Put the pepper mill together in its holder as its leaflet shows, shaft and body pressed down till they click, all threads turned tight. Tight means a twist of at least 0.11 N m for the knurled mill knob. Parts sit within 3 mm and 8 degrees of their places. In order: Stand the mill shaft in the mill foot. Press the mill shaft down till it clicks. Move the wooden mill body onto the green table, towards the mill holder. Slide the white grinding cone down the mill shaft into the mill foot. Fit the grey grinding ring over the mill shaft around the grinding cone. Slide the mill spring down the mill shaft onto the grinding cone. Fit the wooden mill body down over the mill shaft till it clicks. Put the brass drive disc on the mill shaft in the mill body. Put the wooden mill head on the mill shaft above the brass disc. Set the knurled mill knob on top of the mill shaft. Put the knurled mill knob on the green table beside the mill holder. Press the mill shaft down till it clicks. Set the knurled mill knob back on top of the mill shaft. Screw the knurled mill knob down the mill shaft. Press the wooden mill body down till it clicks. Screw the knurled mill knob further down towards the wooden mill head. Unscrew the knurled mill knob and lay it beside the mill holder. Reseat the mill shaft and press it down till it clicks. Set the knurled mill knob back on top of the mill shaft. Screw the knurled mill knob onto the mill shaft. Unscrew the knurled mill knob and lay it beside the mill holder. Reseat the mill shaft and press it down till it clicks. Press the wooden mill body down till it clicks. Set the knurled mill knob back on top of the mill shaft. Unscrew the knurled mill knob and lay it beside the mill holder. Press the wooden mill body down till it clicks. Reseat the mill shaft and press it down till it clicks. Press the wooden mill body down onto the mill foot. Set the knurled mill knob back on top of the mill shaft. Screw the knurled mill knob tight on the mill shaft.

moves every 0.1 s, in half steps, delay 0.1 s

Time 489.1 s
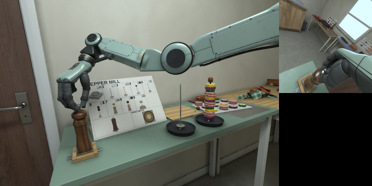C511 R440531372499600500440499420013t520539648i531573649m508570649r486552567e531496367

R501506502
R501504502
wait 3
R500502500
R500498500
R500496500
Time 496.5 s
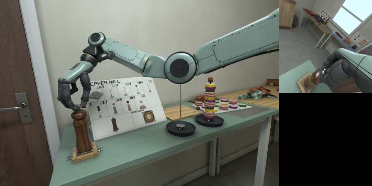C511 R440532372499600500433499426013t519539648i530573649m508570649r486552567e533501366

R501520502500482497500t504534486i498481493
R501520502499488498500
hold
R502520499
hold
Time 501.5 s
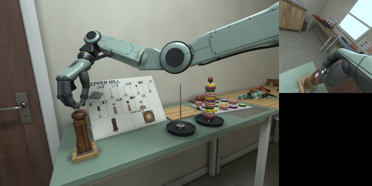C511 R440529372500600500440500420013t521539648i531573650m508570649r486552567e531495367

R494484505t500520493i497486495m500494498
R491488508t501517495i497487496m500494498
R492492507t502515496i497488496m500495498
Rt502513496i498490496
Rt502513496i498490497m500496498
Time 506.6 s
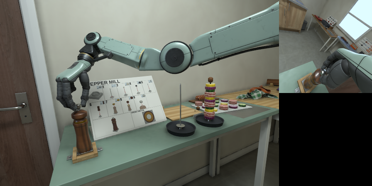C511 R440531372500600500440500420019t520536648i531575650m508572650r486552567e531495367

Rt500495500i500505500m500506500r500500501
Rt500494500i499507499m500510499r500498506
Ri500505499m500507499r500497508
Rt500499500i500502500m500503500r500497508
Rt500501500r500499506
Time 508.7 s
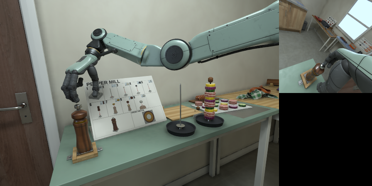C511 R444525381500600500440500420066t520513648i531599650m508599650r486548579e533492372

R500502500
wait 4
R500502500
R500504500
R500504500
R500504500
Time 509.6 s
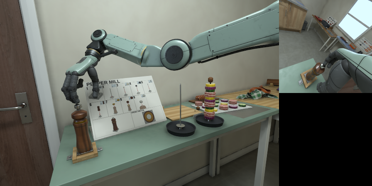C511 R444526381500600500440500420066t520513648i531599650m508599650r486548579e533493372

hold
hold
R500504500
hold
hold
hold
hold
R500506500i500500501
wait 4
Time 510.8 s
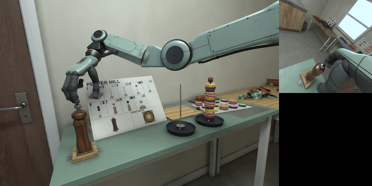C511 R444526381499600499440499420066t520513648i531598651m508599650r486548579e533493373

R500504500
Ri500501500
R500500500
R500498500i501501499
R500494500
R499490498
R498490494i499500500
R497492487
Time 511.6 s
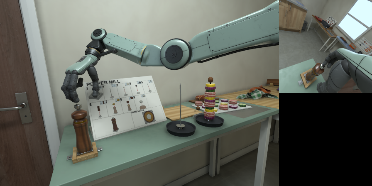C511 R444525381500600500440500420067t520513648i531599650m508599650r486548579e533492372

R492498478
R487502469
R487508466
R488512471
R493510482
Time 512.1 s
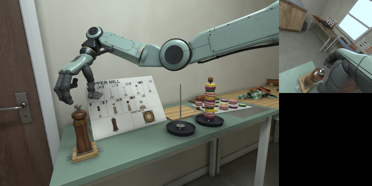C511 R441526373500600500440500420067t520513648i530599650m508599650r486548579e531493368

hold
hold
hold
R499508498t500504500i500496500m500496500
R498518494t500508500i500493500m500493500
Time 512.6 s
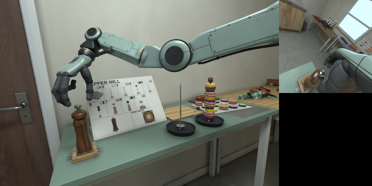C511 R441527372500600500440500420066t520514648i530598650m508598650r486548579e531494368

R498520494t500511500i500490500m500490500
R500516497t500511500i500489500m500489500
R500510500t500510500i500489500m500490500
R500506500t500507500i500496500m500495500
R500504500t500502500i500496500m500497500
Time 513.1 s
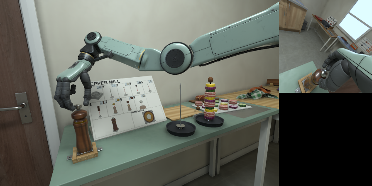C511 R441531372500600500440500420036t520529648i530583650m508583650r486548579e531496367

Rt500502500
Rm500497500
R500500500t500499500m500499500
Rt500501500
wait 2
Rt500502500i500497500m500496500
Rt500504500i500496500m500495500
Ri500496500m500495500
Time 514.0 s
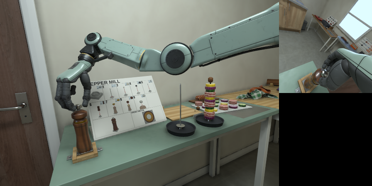C511 R441531372500600500440500420030t520531648i530580650m508580650r486548579e531496367

Rt500504500i500496500m500495500
Rt499504500i500496500m500495500
Ri500495500m500495500
Rt500501500i500495500m500500499
Ri501500500m500498499
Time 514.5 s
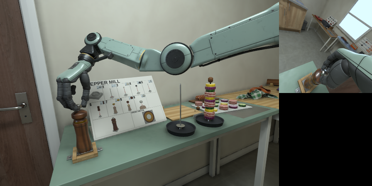C511 R440531372500600500440500420019t519536649i530574650m508574651r486548579e531496367

Ri500501500
Rr500500499
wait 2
Rt500504499i500498499m500497499r500501498
Rr500501497
Rr500500497
R501498502r500500497
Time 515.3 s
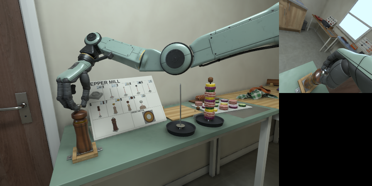C511 R440531372500600500440500420018t520536648i531574650m508574650r486549576e531496367

R501496502m500497499
Rr500501498
R500496500
hold
Rt500504499m500496499r500500499
Rt500505499
Rr500500499
Rr500500499
Ri500498500m500496498
hold
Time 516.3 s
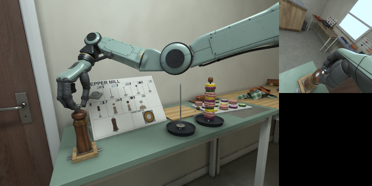C511 R440531372500600500440500420018t520537648i531574650m508574650r486550572e531496367

hold
R501494502t500508498i499496499m500494498
Rt501513496i499494498m499492497r500501498
R501494502t501515496i499493498m499491497
R503492500t501515496m499491496r500501497
Rr500501498
Rt500510497i499495498m500493497r500501498
hold
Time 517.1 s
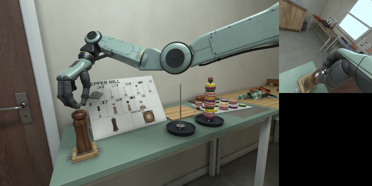C511 R441529372499600500440500420016t520538648i531573650m508573650r486551569e531496367

hold
Ri499496499
hold
hold
hold
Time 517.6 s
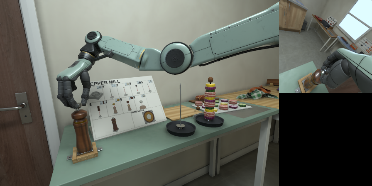C511 R441530372500600500440500420016t520537648i531573650m508573650r486552568e531496367

R500498500
hold
R500496500
hold
hold
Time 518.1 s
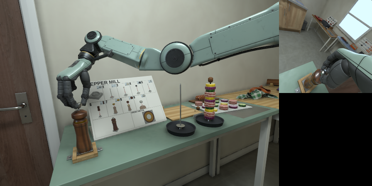C511 R441529372500600500440500420016t520537648i531573650m508573650r486552568e531495367

hold
hold
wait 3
R499498498
R497498497
hold
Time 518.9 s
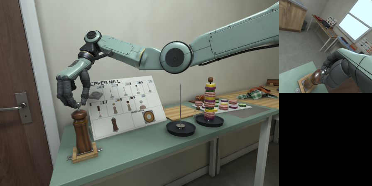C511 R440529372500600500440500420016t520537648i531573650m508572650r486552568e531495367

hold
hold
R500500500
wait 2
R500494500
R500490500
R501488502
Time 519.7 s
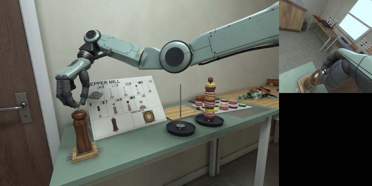C511 R440528371500600500440500420016t520537648i531573650m508572650r486552568e531494367

R501490502
hold
hold
R502504499
R502508499
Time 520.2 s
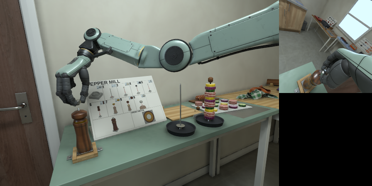C511 R440527372500600500440500420016t520537648i531573650m508572650r486552568e531494367

R500510500
R500508500
R500506500
hold
hold
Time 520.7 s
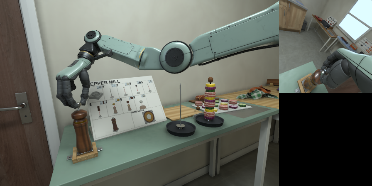C511 R440529372500600500440500420016t520537648i531573650m508572650r486552568e531495367

R500500500
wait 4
R501500502
R501502502
R500504500
hold
R500502500
hold
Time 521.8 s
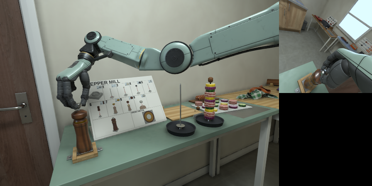C511 R440530372500600500440500420016t520537648i531573650m508572650r486552568e531495367

hold
hold
R500500500t500505499i499498500m500497499
Rt500499500i500499500m500499500
Ri500501500m500501500
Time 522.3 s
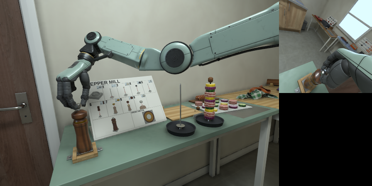C511 R440530372500600500440500420017t520537648i531573650m508573650r486552568e531495367

hold
Rt500500499i500502500m500501500
Rt500499500m500501500
Rt500495500i500506500m500506500r500500501
Rm500508499r500498505
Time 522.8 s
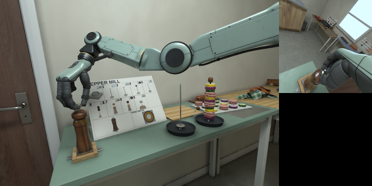C511 R440530372500600500440500420023t520534648i531576650m508576651r486552568e531495367

Rm500506499r500497508
Rt500500501m500502500r500497508
Rt500501500r500499506
Rt500501500m500499500r500500504
hold
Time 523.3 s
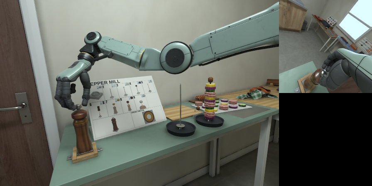C511 R440530372500600500440500420030t520532649i531581650m508581650r486548578e531495367

hold
R500490500t500498500i500502500m500502500r500500501
R500480500t500494500i500505500m500505500
R503474503t500491500i500509500m500509500
R505474509t500489500i500510500m500510500
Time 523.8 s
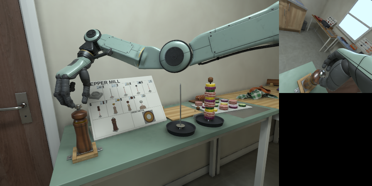C511 R440527372500600500440500420037t520528649i531584650m508584650r486549580e531494367

R510482521t500489500i500511500m500511500
R513492531t500490500i500510500m500510500
R513498534m500506500
R513502531
R511504522
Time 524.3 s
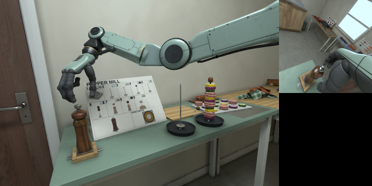C511 R443524379500600500440500420065t520514649i531598650m508598650r486549580e532492371

R505506512
R501506504
R501504502
hold
R500500500
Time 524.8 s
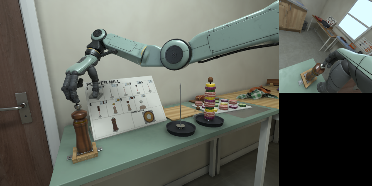C511 R444525381500600500440500420066t520514649i531599650m508598650r486549580e533493372

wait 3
R500502500
R500504500
R500504500
R500504500
hold
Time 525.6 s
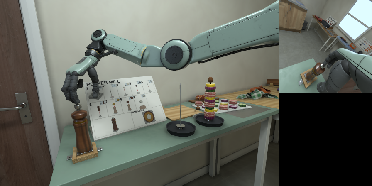C511 R444526381500600500440500420066t520514649i531599650m508598650r486549580e533493372

R500506500
hold
hold
R500506500i499500500
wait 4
R500504500
R500502500
R498500501i501500500
R498496501
R500492500
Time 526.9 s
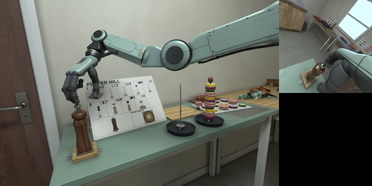C511 R444526381500600499440499420066t520513649i530599650m508598650r486549580e533493373

R500490497
R498492494
R495492488
R492496478
R488502468
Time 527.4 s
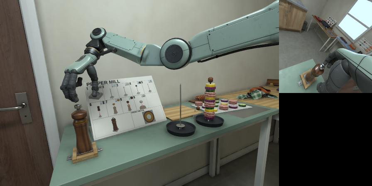C511 R444524380500600500440500420066t520513649i531599650m508598650r486549580e532492372

R487510466
R488512471
R493508482
hold
hold
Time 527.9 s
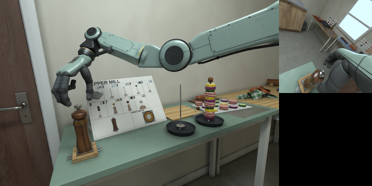C511 R441526372500600500440500420066t520513649i531599650m508598650r486549580e531494368

hold
hold
R497510497t500504500i500496500m500496500
R498518494t500508500i500493500m500493500
R499520496t500510500i500490500m500490500
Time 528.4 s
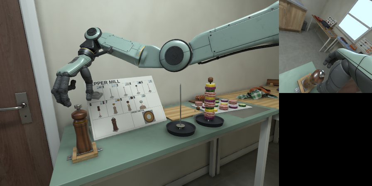C511 R441527372500600500440500420065t520514649i531598650m508598650r486549580e531494367

R500516497t500511500i500489500m500489500
R500512500t500510500i500489500m500494500
R500506500i500495500m500495500
R500504500t500502500i500497500m500496500
Rt500498500m500499500
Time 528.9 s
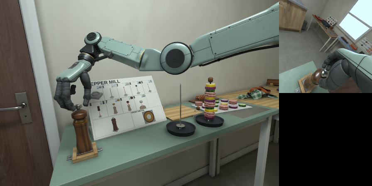C511 R441531372500600500440500420036t520529649i531583650m508584650r486549580e531496367

Rt500503499i499496499m500498499r500500499
Rt500501500i500499500m500499500r501500500
Rt500502500i500499500
Rt500506499i500498500m500496499r500500498
Rt499500500i500501500m501500500r499500500
Rm500501500r500500501
Rt500497501
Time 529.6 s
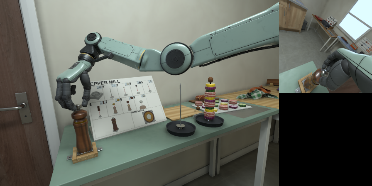C511 R441531372500600500440500420029t519532648i531580650m508580649r486549579e531496367

hold
Rt500501500i500499500m500499500
Rt500505500i500496500m500495500
Rt500506500
Ri500496500m500495500
Rt500504500i500496500m500495500
Rt500504500i500496500m500495500
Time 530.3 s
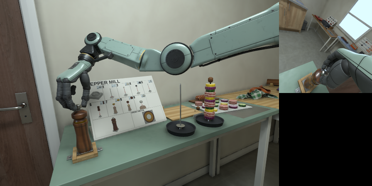C511 R441531372500600500440500420022t520536649i531577650m508576650r487549580e531496367

Rt500499500i500495500m500495500
Rt500499500i500495500m500501500
Rt500502499i499500500m500499499
Ri500501500r500500499
Rr500500498
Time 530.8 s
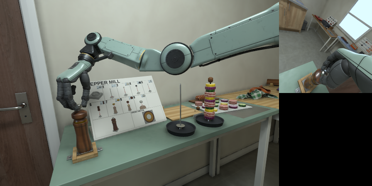C511 R441531372500600500440500420019t519535649i531573650m508574650r487549580e531496367

hold
hold
Rt500505499i499498499m500497499r500500498
Rr500500497
hold
R500498500r499501497
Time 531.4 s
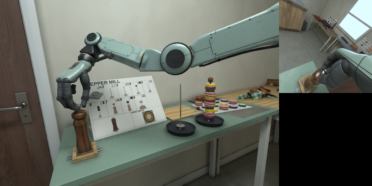C511 R441531372500600500440500420018t520537648i530574650m508574650r487549576e531496367

hold
R500496500
hold
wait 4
R501496502
R500490500
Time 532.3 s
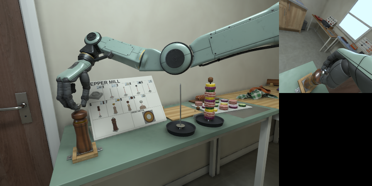C511 R441531372500600500440500420018t520537649i530574650m508574650r486550574e531496367

R500484500
R500482500
R498480501
R495478504t500505499i500499500r500500499
R492480507m500497499
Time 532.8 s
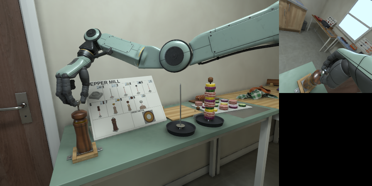C511 R440526372500600500440500420018t520537649i530574650m508574650r486550574e530492367

R492484507t500506499i500498500r500500498
R495492504
R498498501
R503504497
R509512495
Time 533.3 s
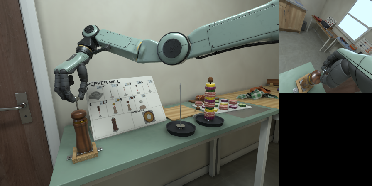C511 R439524373500600500440500420018t520537649i531574650m508574650r486550572e530488368

R508518494
R506518495
R505514496
R502512499
R502508499
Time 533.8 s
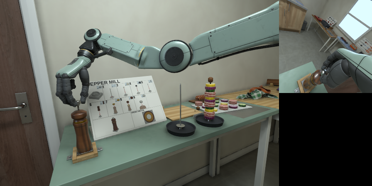C511 R441528372500600500440500420018t520537649i531574650m508574650r486550572e531495367

R500504500
R500502500
hold
hold
hold
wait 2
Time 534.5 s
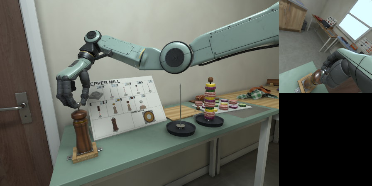C511 R441529372500600500440500420018t520537649i531574650m508574650r486550572e531495367

R502498499
R503498497
hold
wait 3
R503498500
hold
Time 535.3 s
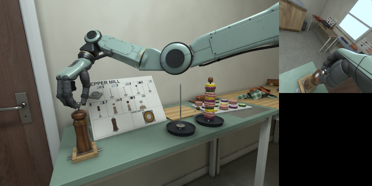C511 R441529371500600500440500420018t520537649i531574650m508574650r486550572e531496367

hold
R500500500
hold
Rt499506499i500497499m499495499r500501499
R498500501t499507498m499495498r500501498
R497500503r500501497
R498500501t500507498
R500502500r500501498
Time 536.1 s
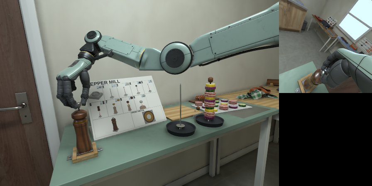C511 R441529372500600500440500420017t519537649i531573650m507573650r486551570e531495367

hold
R500502500
hold
hold
hold
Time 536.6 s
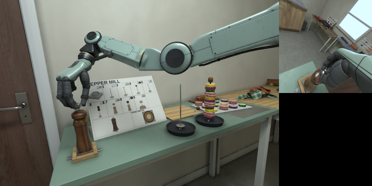C511 R441530372500600500440500420017t519537649i531573650m507573650r486552568e531496367

R500500500
R500502500
R500504500
R500504500
R500502500
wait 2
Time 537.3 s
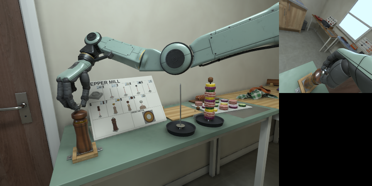C511 R441531372500600500440500420017t519537649i531573650m507573650r486552568e531496367

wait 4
R500500500500520500500t501511497i499495498m500494497
R500500500500540500500t501515496i499494498m500492497
R502500499500544500500
R502500499500550500500i499494498
R502500499500564500500
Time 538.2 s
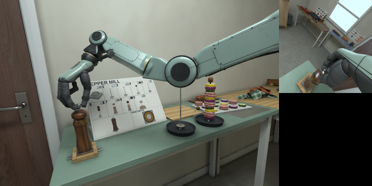C511 R441531372500600500416500445016t519538649i531573649m508573650r486552568e536510364

R500500497500572500500
R500500497502576499500
R499500498502580499500
R499500498502584499500
R499500498502586499500
